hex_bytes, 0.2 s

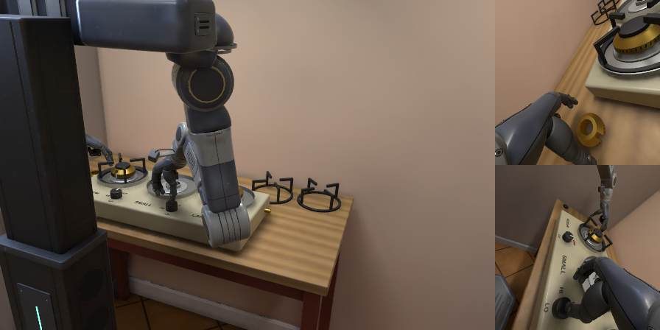R -228 521 1044, 2 100 0, -72 1 69, 45, tips 15 17 124, 23 77 125, 6 77 125, -10 40 66, -22 39 60. L -572 574 1383, 0 100 0, -87 0 -48, 96, tips 15 13 123, 24 -106 124, 6 -106 125, -10 -40 66, -22 -39 59. Base. Camera 637, 1 37 93, 100 -3 0

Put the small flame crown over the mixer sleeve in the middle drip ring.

74D7BA7048097F58854C47FE7447FF8008B58008008A88008008008008008008008028008998008008001687FF79F81480085F80680283E7FC800800800800800800800800800
